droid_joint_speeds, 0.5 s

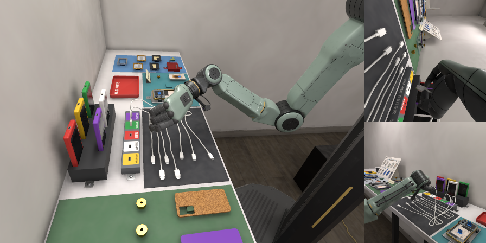R joints -34 8 110 49 -65 -102, 486 454 98, 62 55 -56, -54 82 21, 3, tips 23 40 128, 24 70 131, 8 54 76, -13 51 68. Torso joints 623. Base. Camera 108 832 532, 44 -66 -61, -79 -61 9

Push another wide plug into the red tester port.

[0.11, 0.29, -0.65, 0.39, 0.02, -0.97, 1.00, -0.001, -0.002, 0.000, -0.001, 0.000, 0.000, 0.000, 0.000, -0.003, 0.000, 0.000, 0.000, 0.000, 0.000, 0.000, 0.000]
